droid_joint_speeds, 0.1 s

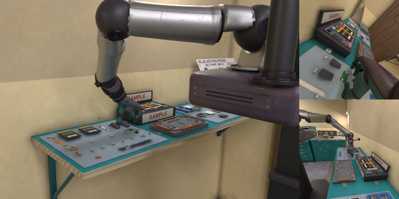R joints -51 88 -59 83 39 51 91, 548 11 22, 0 0 -100, -8 -100 0, 28, tips 16 17 107, 17 77 108, 6 43 74, -10 41 66, -22 39 60. Torso joints 822. Base. Camera -255 677 355, 70 -68 -21, -69 -72 3

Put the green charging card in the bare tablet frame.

[0.04, 0.14, 0.05, -0.13, 0.03, 0.04, 0.15, 0.71, 0.000, 0.000, 0.000, 0.000, 0.000, 0.000, 0.000, 0.000, 0.000, 0.000, 0.000, 0.000, 0.000, 0.000, 0.000, -0.001, 0.000, 0.000, 0.00]
